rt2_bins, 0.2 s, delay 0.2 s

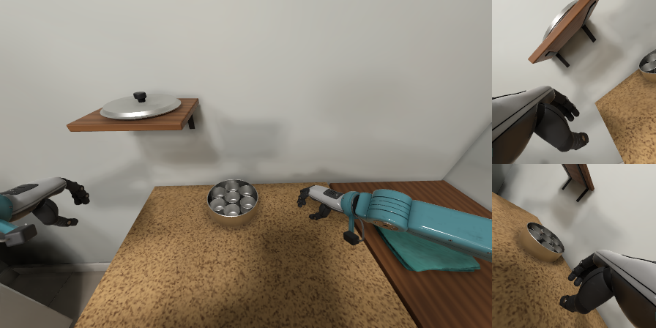R 531 -218 887, 28 16 -95, 81 49 32, 31, tips 15 24 125, 21 70 126, 4 70 126. L 461 375 1005, 29 3 -96, -95 -10 -29, 35, tips 15 -22 124, 21 -72 126, 4 -72 125. Base. Head -3 35. Camera 178 -4 1324, 81 -4 -58, -5 -100 0

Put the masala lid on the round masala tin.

0 128 128 128 128 128 128 172 128 128 128 128 128 128 128 128 128 129 124 153 128 128 126 151 128 128 128 128 128 128 128 127 128 128 128 128 128 128
